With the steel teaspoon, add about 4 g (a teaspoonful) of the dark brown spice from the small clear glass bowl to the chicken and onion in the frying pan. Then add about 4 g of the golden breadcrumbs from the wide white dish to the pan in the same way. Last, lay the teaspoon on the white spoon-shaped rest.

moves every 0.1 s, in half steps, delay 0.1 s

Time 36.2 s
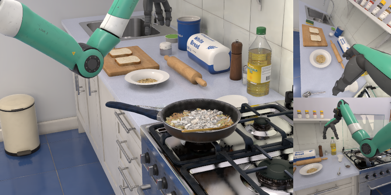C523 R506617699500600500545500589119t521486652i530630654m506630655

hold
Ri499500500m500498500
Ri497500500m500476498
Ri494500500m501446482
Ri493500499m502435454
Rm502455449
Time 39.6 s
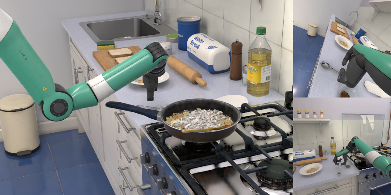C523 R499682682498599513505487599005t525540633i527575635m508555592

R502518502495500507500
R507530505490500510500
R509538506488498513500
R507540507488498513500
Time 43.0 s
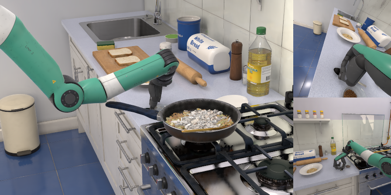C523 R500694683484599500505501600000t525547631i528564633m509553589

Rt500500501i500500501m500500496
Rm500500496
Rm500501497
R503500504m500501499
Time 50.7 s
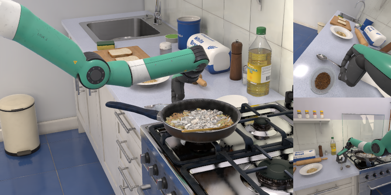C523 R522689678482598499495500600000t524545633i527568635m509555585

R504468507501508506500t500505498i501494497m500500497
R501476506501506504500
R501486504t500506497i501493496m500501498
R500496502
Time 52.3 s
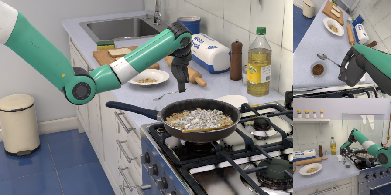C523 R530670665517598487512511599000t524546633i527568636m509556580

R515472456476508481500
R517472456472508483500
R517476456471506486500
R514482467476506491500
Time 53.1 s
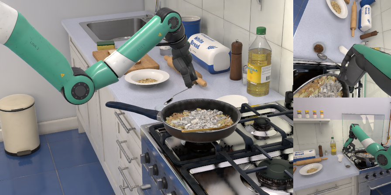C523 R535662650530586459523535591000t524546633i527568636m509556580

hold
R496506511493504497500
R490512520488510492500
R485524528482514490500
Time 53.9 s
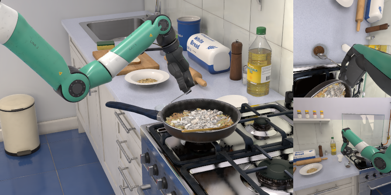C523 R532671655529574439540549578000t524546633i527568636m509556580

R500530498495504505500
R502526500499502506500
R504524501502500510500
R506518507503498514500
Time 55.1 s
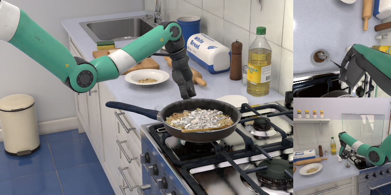C523 R533679661518577439533554577000t524545634i528567635m509555583

R499494506507494496500
R497492507511492494500
R495490505515490493500m500500501
R493490504519486492500
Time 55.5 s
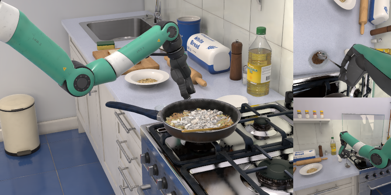C523 R533678663524580446531547583000t524545634i528567635m509555584

R492488502521482492500
R494490501522484496500
R498492500520484498500
R500494498521484502500
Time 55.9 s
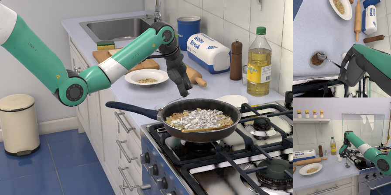C523 R532676664534586463522531592000t524545634i528567635m509555585

R500496498522484506500
R506498499524484509500i500497499m500500501
R510504498526484515500
R514510497525486523500
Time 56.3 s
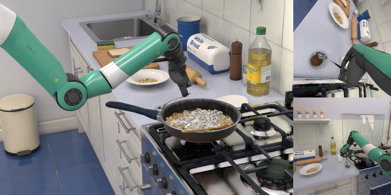C523 R532675665533593483509515598000t524545634i528567635m509555585

R516516497522490528500
R515518495517494531500
R515518495515496534500
R517514494513496534500
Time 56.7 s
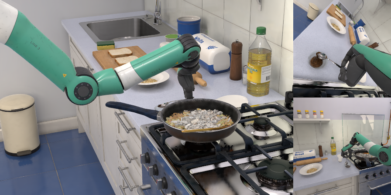C523 R535680664509600501500499600000t524545634i528567635m509555585

R515510495509498535500
R515498501501500535500
R514484507492502532500
R516466517493502526500
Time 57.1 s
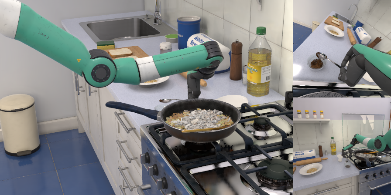C523 R537680664486599504500496600000t524545634i528567635m509555585

R517458523495500517500
R517462521498500511500
R511474516500500508500
R508486509
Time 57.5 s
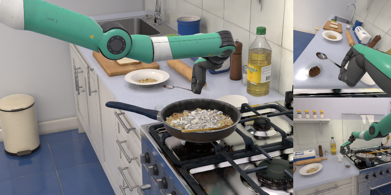C523 R540672669473596501500499600000t524545634i528567635m509555585

hold
hold
hold
hold
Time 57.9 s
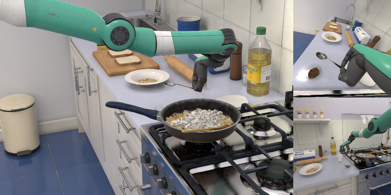C523 R540671669472596501500499600000t524545634i528567635m509555585

hold
hold
hold
R499498494495502495500
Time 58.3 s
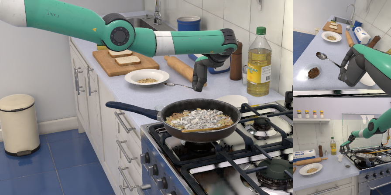C523 R540671669472596501500499600000t524545634i528567635m509555585

R498496488487504488500
R495496485480506484500
R496492482475508479500
R494492481473508477500
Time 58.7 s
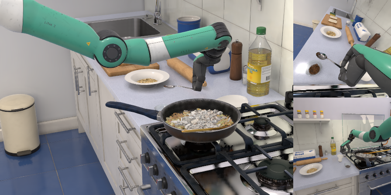C523 R540670666482598491504510599000t524545634i528567635m509555585

R492492481471508477500
R490492484471508477500
R491492486473508477500
R489492488473508477500
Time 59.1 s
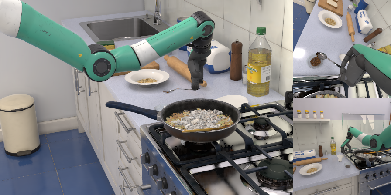C523 R539668661500595469516531594000t524545634i528567635m509555585

R487492488471508477500
R488494490470508475500
R486494493470508475500
R484494493471508477500
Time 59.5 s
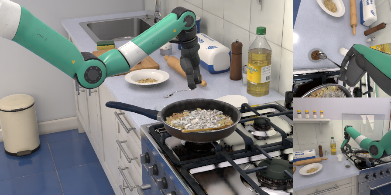C523 R537667658513586451528544585000t524545634i528567635m509555585

R485496495471508477500
R483498497471508477500
R481504498471508477500
R485516499474510481500
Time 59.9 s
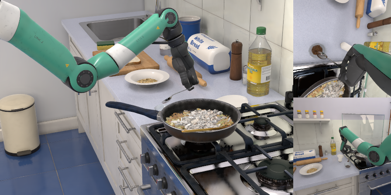C523 R534665656522571433542555572000t524545634i528567635m509555585

R488528500475512487500
R492536502480512494500
R498538500488508500500
R502532498495504505500
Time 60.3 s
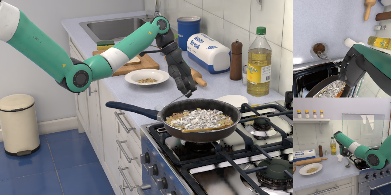C523 R532672655520556420552563557000t524545634i528567635m509555585

R502526500499502506500t501505498i501498499
R503524504500500510500
R504522507501500514500
R504514511503500514500
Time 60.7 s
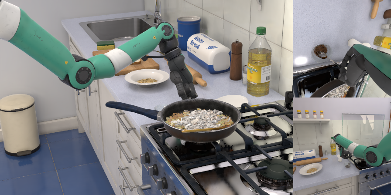C523 R532677655516556419549567556000t524545634i528567636m509555585

R503508514502500512500
R501506514502500508500
R499502515
R501498514502498500500
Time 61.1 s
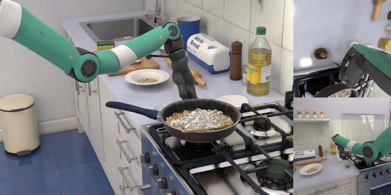C523 R532679658511558419544570557000t524546633i528567636m509555586

R502498512
R502496510504498497500
R502494510505496497500
R499494506509494496500
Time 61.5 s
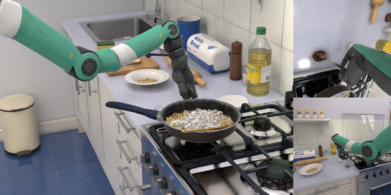C523 R533679661514560421543568559000t524546633i528567636m509555586

R497492505513492493500
R493490504515488493500
R493488504517486492500
R493488504521484494500
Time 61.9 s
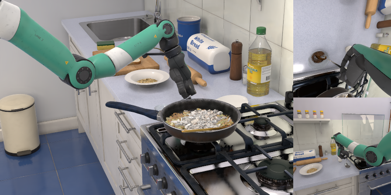C523 R532677662522567429542559569000t524546633i528567636m509555586

R494490501522484496500
R496490501520484498500
R498492500520484500500
R502496500522484506500
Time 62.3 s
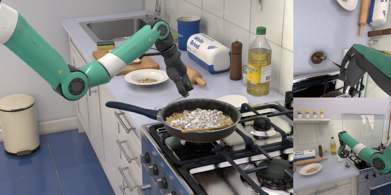C523 R532675664533576444534545582000t524546633i528567636m509555586

R505502497523484512500
R510506498524486518500
R512510498525488523500
R516514497522490528500
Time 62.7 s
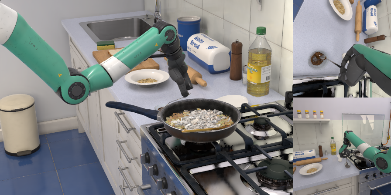C523 R533677664528589466518530594000t524546633i528567636m509555586

R515518495519492531500
R515516495515494534500
R515512493513496532500
R509506496508500521500
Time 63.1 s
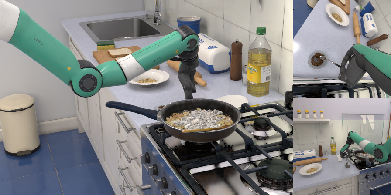C523 R535680664510597477508523597000t524546633i528567636m509555586

hold
R500500500500500500500
hold
Rt501505497i500496498m500500498
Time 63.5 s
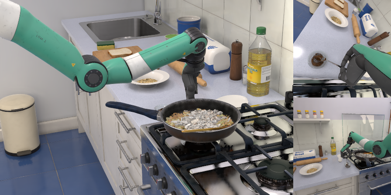C523 R536681664504598479506521598000t524546633i528567636m509555586

hold
Rt501506497i500495497m500500497
R502500500503500505500
R508498498511498516500t501506497i501493496m500501497
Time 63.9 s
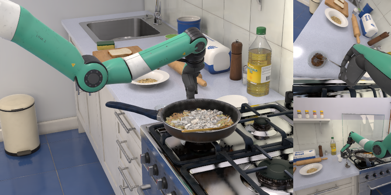C523 R536681664504598479506521598000t524547633i527568636m509555583

R514494497521498522500
R518486498527498523500
R523478503526498519500m500500498
R535466509517498515500
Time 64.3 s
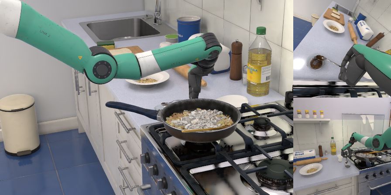C523 R538679664488599495502505600000t524547632i527568636m509556580

R539462512507498513500
R535466509502500510500
R522476506
R511490502500500502500
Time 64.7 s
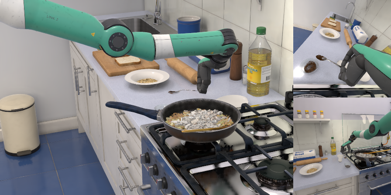C523 R545672667479598501501500600000t524547632i527568636m509556579

hold
R500500500
hold
hold
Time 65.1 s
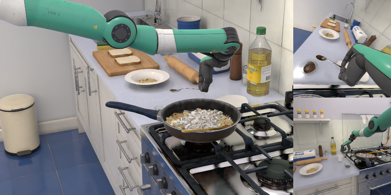C523 R546671667479598501501499600000t524547632i527568636m509556579

hold
R501490485502508502500
R504480469505518503500
R504474450507526505500
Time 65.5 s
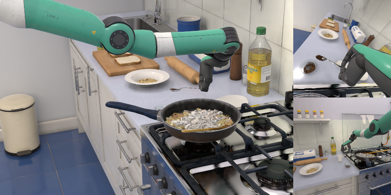C523 R547669664478598504508498600000t524547632i527568636m509556579

R505468434509532504500t501504498
R502466418509534502500
R502468412506536499500
R503472407501536496500
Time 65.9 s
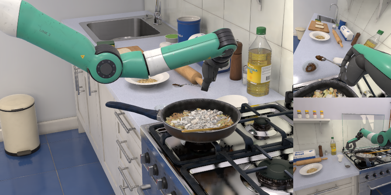C523 R547662647480597515533492594000t525547632i527567636m509556579

R502476402496534493500
R500480400494534489500
R500480402491534487500
R499478406489530486500
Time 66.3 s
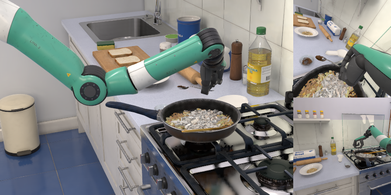C523 R548657628491598516554492584000t525547632i527567636m509556579

R499476414486526482500
R498474429481520479500
R497472444477514476500
R497470458474508475500
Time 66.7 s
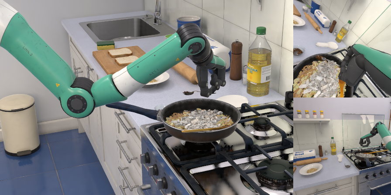C523 R548651609510599502567491573000t525547632i527567636m509556579

R497470468472506475500
R496472478472502475500
R493474485472500473500
R493476487472500475500
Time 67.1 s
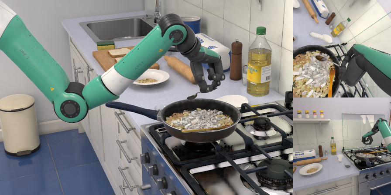C523 R548645603527595484568493573000t525547632i527567636m509556579

R490478492472500475500
R486480501472500475500
R484482510472500475500
R482484514472500475500
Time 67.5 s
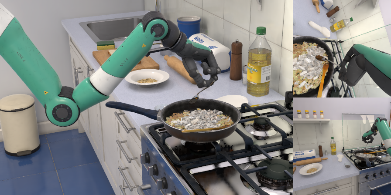C523 R546640601545583466567495574000t525547632i527567636m509556579

R479486517472500475500
R477488519472500475500t500504499i501493495m500500501
R478492521472500475500
R476494521472500475500
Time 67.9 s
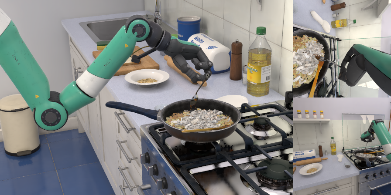C523 R542636604559564450566498575000t524547633i527567636m509556579

R476496521474500475500t500501500i501496497m500500501
R481498516479500478500m500499503
R486502513485500485500
R491502508493500493500m500499503
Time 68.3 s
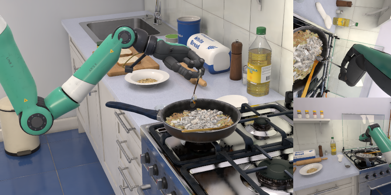C523 R538635608568543440566500575000t524546633i528567636m509555582

R496500503498500498500
hold
hold
Rm500500502
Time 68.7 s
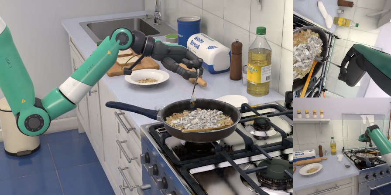C523 R537634608569540439566501575000t524546633i528567636m509554584

hold
hold
R495496515500496500500
R488492533500490498500
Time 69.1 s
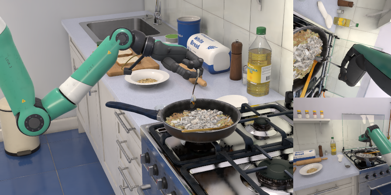C523 R537634609569540440566501575000t524546633i528567636m509554585

R478486560501482496500
R470482582501476496500
R464484593501474496500
R464492595501470496500
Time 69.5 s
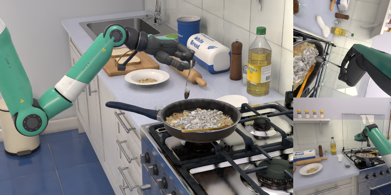C523 R532631624578538451554499584000t524546633i528567636m509554585

R464512595502466498500
R466532591502464498500
R466548583500464500500
R469560576500464500500
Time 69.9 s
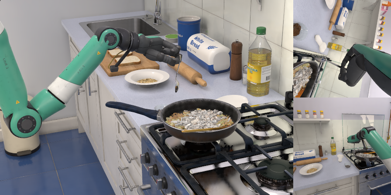C523 R525635646589537472531497595000t524546633i528567635m509554585

R473568569502468500500
R477570558502472500500
R487566535500480498500
R497562513499492496500
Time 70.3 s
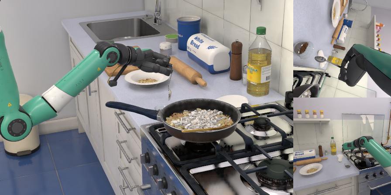C523 R519650661593536492510497599000t524546633i528567635m509554585

R500556502
R502546500500498498500
R502534500
R504524499
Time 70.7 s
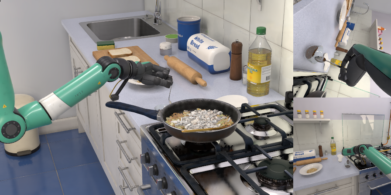C523 R520661661594534494508497600000t524546633i528567635m509554585

R510516498502502508500
R516510499502506518500
R522508499500508529500
R526510499501510535500
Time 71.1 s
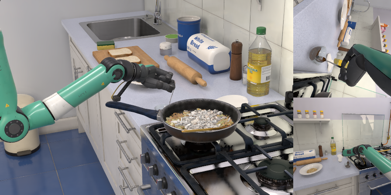C523 R522665661590543491511498599000t524546633i528567635m509554585

R528510498501506536500
R528512498501502536500
R526514499501502536500
R524516499502504538500
